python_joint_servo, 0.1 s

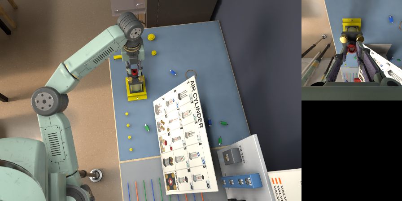R joints -102 109 80 72 66 109 -65, 483 486 1018, 0 -15 -99, 100 -1 0, 25. Torso joints 617. Base. Camera 466 32 1938, 7 32 -95, 99 -14 2
arm.servo_j([-1.780, 1.908, 1.404, 1.249, 1.149, 1.897, -1.137])
arm.gripper.move(0.025)
torso.move(0.617)
base.move(0.000, 0.000, 0.000)

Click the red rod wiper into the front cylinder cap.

arm.servo_j([-1.786, 1.907, 1.400, 1.258, 1.151, 1.889, -1.138])
arm.gripper.move(0.039)
